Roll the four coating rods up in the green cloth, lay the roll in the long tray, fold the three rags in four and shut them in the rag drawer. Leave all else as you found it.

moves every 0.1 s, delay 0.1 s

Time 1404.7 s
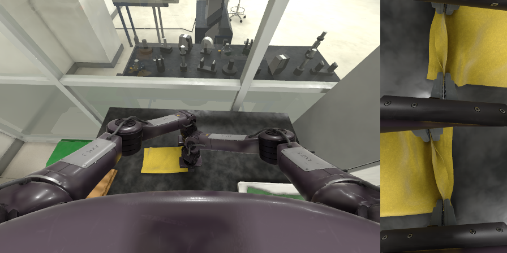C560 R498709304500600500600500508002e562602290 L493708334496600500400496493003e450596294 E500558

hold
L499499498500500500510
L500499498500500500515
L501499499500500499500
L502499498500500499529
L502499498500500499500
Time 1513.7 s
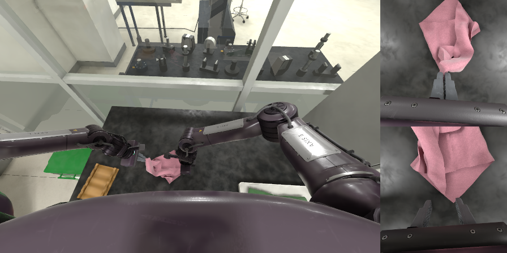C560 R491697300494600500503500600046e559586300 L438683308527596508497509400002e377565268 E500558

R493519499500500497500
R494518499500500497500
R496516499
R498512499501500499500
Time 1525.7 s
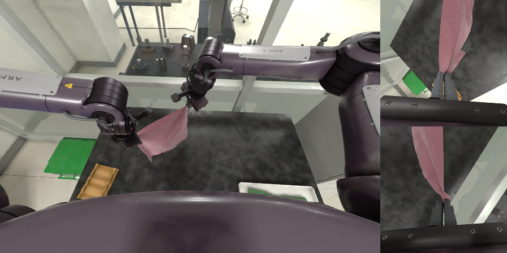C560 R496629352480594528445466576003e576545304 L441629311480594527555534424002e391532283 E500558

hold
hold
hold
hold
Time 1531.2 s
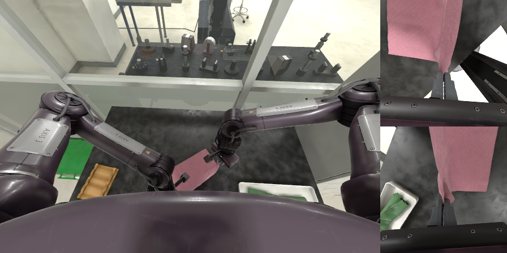C560 R534671300505600493441509580003e593563297 L479677259505600493559492420002e418576300 E500558

R498506503497500498500 L498506503497500498500
R497508505496501497500 L497508504496501497500
R495511506495501496500 L495510506496501496500e479501490
R495512507495501496500 L495511507495501496500e475506486
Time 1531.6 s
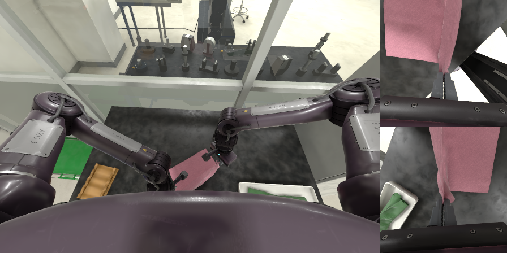C560 R534674301508599489442513580003e589564299 L478679261507599489558487420002e413576299 E500558

R495511508495500496500 L495511508494501496500e479504488
R495511508495500496500 L495510508495500496500
R495511509496501497500 L494509508496500497500
R494511510 L494509509
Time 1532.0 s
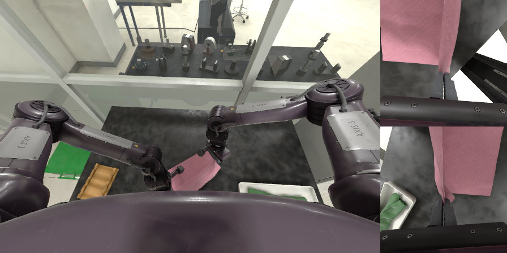C560 R532680305514597481444523579003e579568302 L476684265513597481556477421002e405578294 E500558

R494510511499501499500 L494509510498501499500
R494509511498501499500 L494508510498501499500
R493509511498500499500 L493508511498500499500e494502495
R493509511499500499500 L493508511498500499500e492506492
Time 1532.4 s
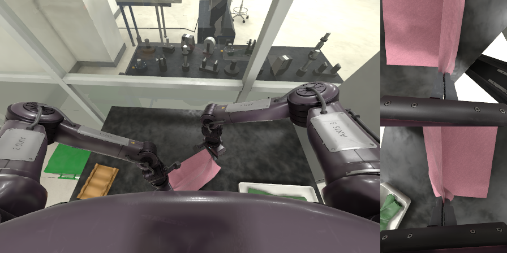C560 R528684310515596477445528579003e571572304 L473688269515596478555473421002e403577292 E500558

R493509511499501499500 L493508510498501499500e494505494
R493509511499501499500 L493508510499501499500e498502498
R494510511 L494508510
R495511511 L494509510501501501500
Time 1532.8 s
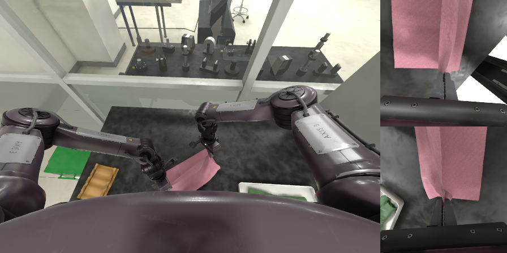C560 R525689316517595475447530579003e563576304 L470692275517595475554470421002e400579290 E500558

R494511510501500501500 L494509510
R494511510502501501500 L495509510502501501500
R494512510 L494510510
R494512510501500501500 L494510509502500501500
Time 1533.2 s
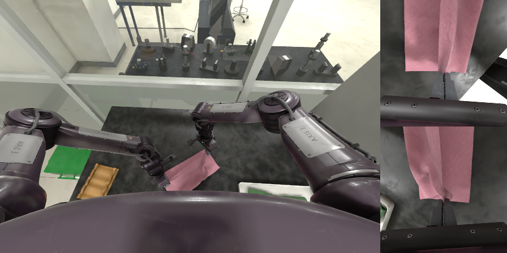C560 R522694321516596476447529580003e556579303 L467697280515596477553472420002e401580290 E500558

R494512510502501501500 L495510509503501502500
R495512509503501501500 L495511509504501503500
R496513509504501502500 L496511508504501503500
R496514508504501502500 L497511507505501503500
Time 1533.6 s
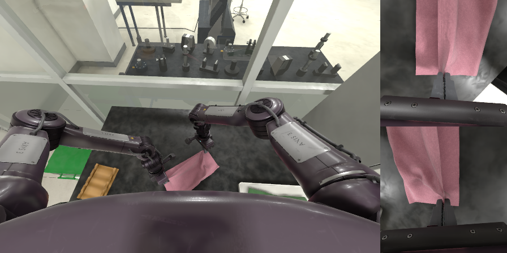C560 R520700326515596478448527581003e549584301 L465702284512597480553477418002e403582290 E500558

R497513506503501502500 L497510506506501504500
R497511504503500502500 L497509504506501504500
R499507502503500502500 L498507502505500503500e502508497
R500504500 L499504501504500502500e499508495
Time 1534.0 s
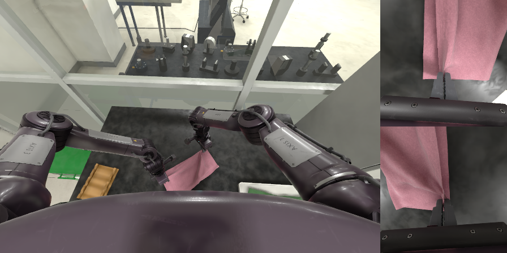C560 R517706329511598482448521583003e545588299 L463706287507599488553486416002e405584290 E500558

R501502499
L500500499
hold
hold
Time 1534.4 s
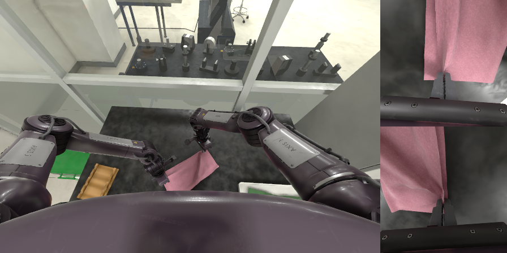C560 R517708330510598484448519583003e545589298 L463707288505599491553490416002e405586289 E500558

hold
R502499499
R503499500 L500501499
R504499500
R504499501
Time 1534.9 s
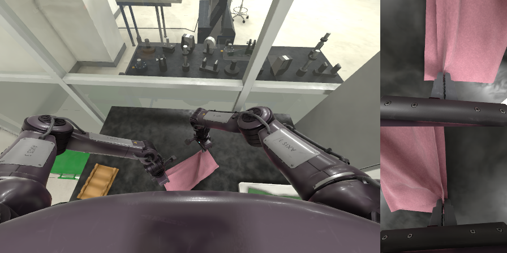C560 R518708330510598484447519583003e545589298 L462708288506599491553490416002e405586289 E500558

R505499501
R505499501
R505499501
hold
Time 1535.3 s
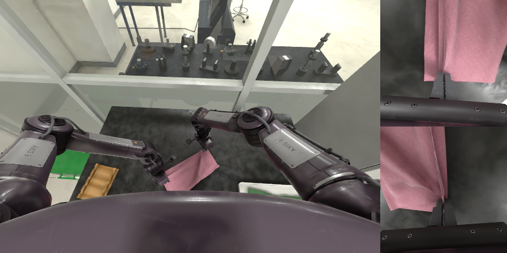C560 R519708331510598483447519583003e546589298 L463708288506599492553490416002e405586289 E500558

R504499500
hold
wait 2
R503498500501501500507 L499501497499500501510
R505498500 L498501497499500501508
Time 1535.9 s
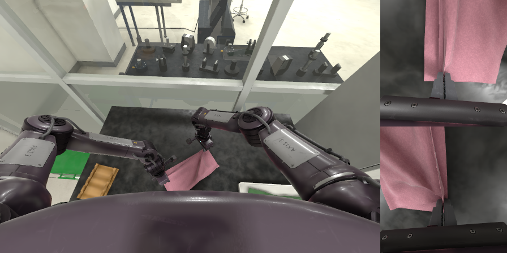C560 R519708331510598484448519583003e546589299 L463708288506599491553490416002e405586289 E500558

R506497501501500499521 L498501497499500501522
L497501497
R503496502501501499533 L496500498500501501536
R499496500 L498499502
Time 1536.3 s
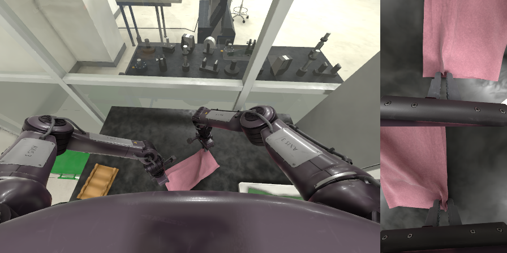C560 R520707332511598485448519584028e547588299 L462708288505599491553490416020e405586289 E500558

R499497500500500500516 L498498503500500500530
R499498499 L499498503
R500498499 L499499502
R501498499
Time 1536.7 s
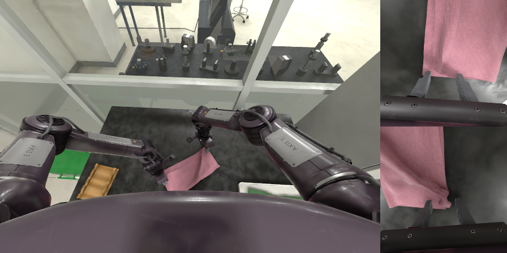C560 R520707332511598484448519584044e546588299 L461708289505599491553489416050e404586289 E500558

hold
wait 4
R501498498
hold
R501499498
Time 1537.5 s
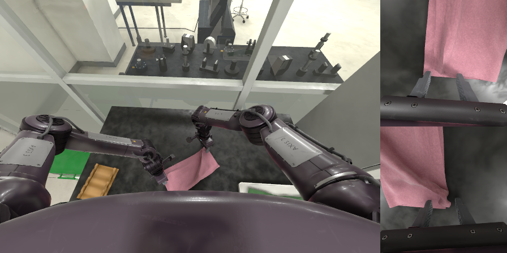C560 R520706332511598484448519584044e547588299 L461708289505599491553489416050e404585289 E500558

hold
hold
R502495498 L501495499
R502490497 L501490499
R503485497 L501484500
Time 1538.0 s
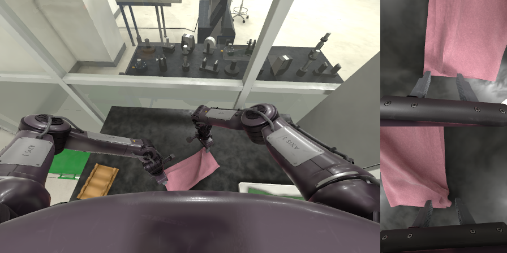C560 R520705332511598485449519584044e548587299 L461706289505599491553489416050e404585289 E500558

R503481496500501501497 L501480501500501500500
R504481496502505501500 L501478502501507500500
R505484496503509501500e521488504 L501480504502512500503
R506487495503512501496e521490502 L503482505502515501500
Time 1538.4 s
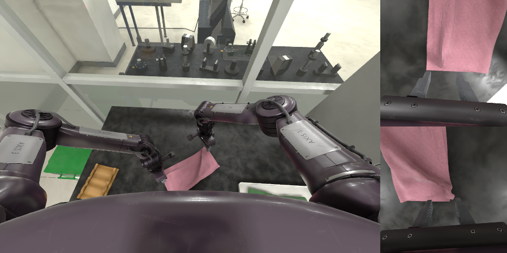C560 R521698331509599486453517587041e556582302 L461698290505600491547490412050e401581289 E500558

R506489495504513502496 L505482506502517501500
R506490496504513502500 L507483508502517501500
R507490496504512501500 L508485510502517500500e510487511
R508491496504512501500 L510486512503517500500
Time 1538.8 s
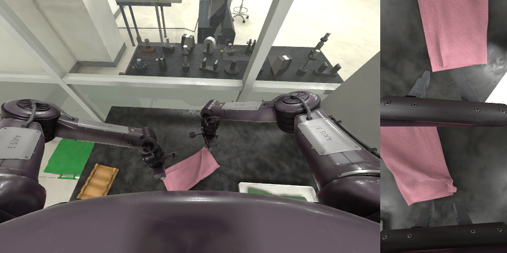C560 R523693330504599491470510595037e567578302 L463690294502600494523494403053e402575293 E500558

R508493496503513501495 L511488512503516500500
R509494495503513501500 L513490513502516501503
R510495495504512502500 L513492515502516501500
R510497496504511502500 L513494516502515500500
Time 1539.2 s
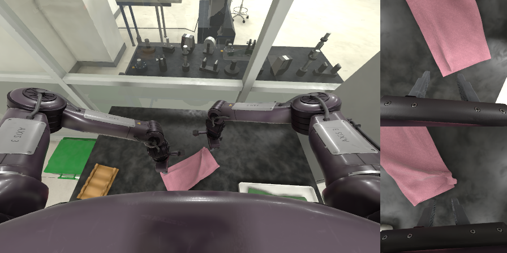C560 R527690328501600496489504599032e576577300 L468686300500600497497497400053e408571297 E500558

R509498496503509501500 L512496514502512500500
R505499497502507500500 L509497509502508500500
R503499497501504500497 L505499505501505500500
R501499498500502500497 L502500502
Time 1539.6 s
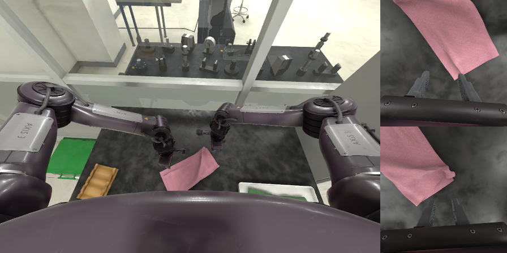C560 R530689327500600500503500600032e583577297 L472684306500600500480500402056e414569301 E500558

R500499499500500500497 L500499500500501500500
hold
hold
hold
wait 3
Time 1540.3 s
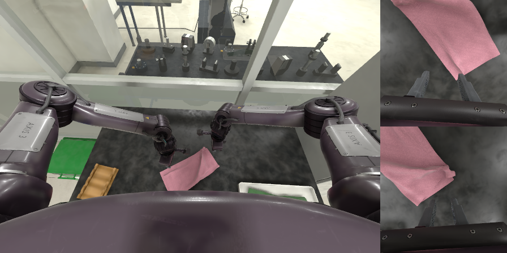C560 R530689327500600500503500600029e584577297 L473684306500600500479500402056e414569301 E500558

R499500499 L499500499
hold
R499499499 L499500499
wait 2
R499500499 L502501500
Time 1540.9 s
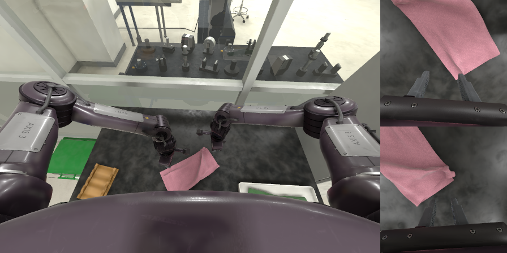C560 R530689327500600500503500600029e583577297 L472684306500600500479500402056e414569301 E500558

R498500498500501500496 L505503501500500500497
R497501496 L509505503
R495503495500501500491 L513508504e516506504
R494506494500502500500 L515511505e519508504
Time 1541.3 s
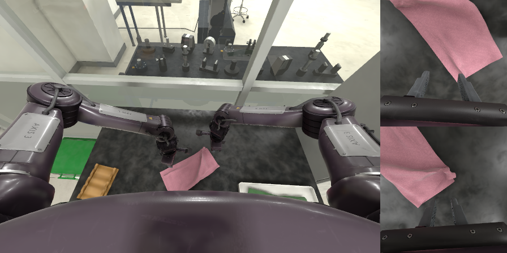C560 R529690326500600500504500600021e583578298 L475686308500600499479499402054e416570301 E500558

R494507494500502500495 L516514506501500500495e520510503
R494509494501502500500 L516515506
R494510495501502500496 L514515505
R494512495500502500500 L513516504
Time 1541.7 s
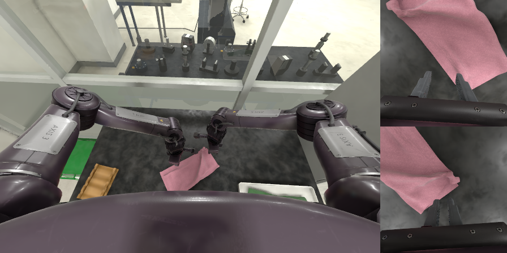C560 R526694324500600500507500600011e581580297 L482693311499600500479500402048e425575302 E500558

R494513495500502500497 L512517504500500499495
R494514495500502500500 L511517504
R494514495500502500494 L509517503
R495515496e488508500 L508517501
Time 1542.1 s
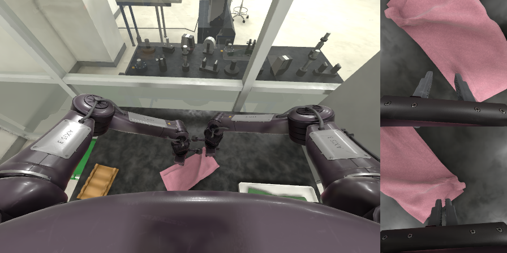C560 R523700323500600500510500599000e577585297 L488701313500600500479500402043e432581302 E500558

R496515497500501500500e488507500 L506515501501500500497
R498511498 L503511501
R498506498 L501506500
R499502498 L500502499
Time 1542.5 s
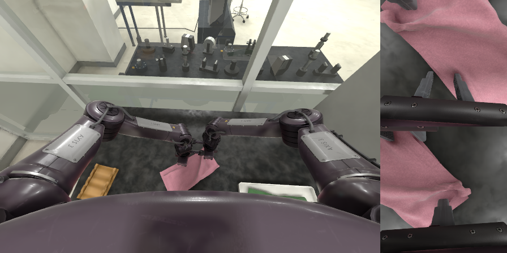C560 R522706321500600500511500599000e573588296 L490707314500600500479500402040e437585300 E500558

L500500499500500500500
R500499499
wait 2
R500501499
R500502499 L500500499
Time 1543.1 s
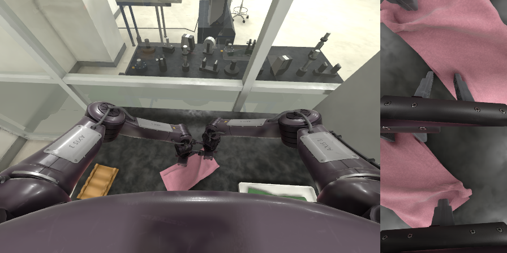C560 R522707322500600500511500599000e573588296 L490708314500600500479500402040e438586300 E500558

R499502499
R499502499 L499500499
R500502499 L499501499
R500502499
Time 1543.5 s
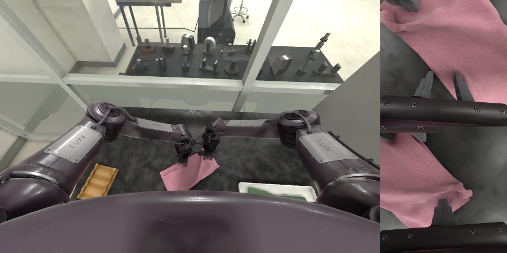C560 R522708322500600500511500599000e572589296 L490708314500600500479500402040e438586300 E500558

R500502499
R500502498
R500502498 L500500499
R500503498
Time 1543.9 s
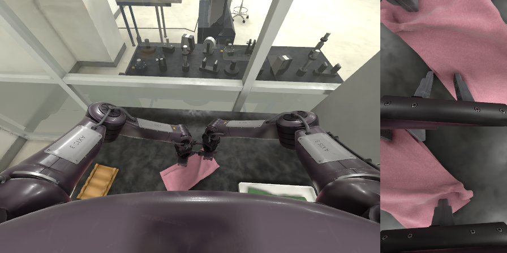C560 R522709322500600500511500599000e572590296 L490708314500600500479500402040e438586300 E500558

R502502498 L499501499
R504502497
R506502496
R507502495 L500500499
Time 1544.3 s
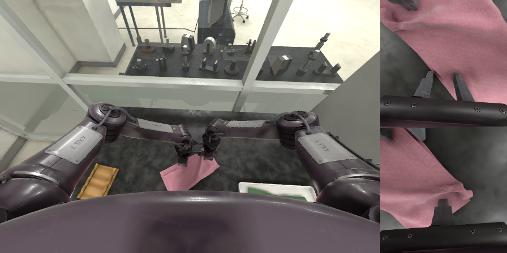C560 R522709322499600500511500599000e573590296 L490709314500600500479500402040e438587300 E500558

R508502495
R508502495 L500500499
R507502496
R507502496 L500501499
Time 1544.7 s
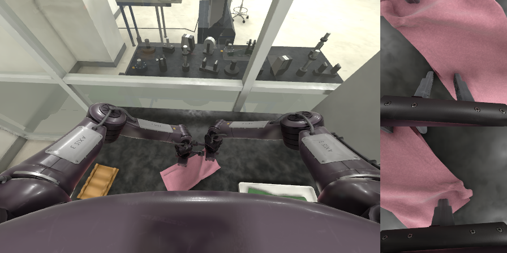C560 R525709320499600500511500599000e575589295 L490709314500600500479500402040e438587300 E500558

R508502496
R508502496
R508502496
R508502496
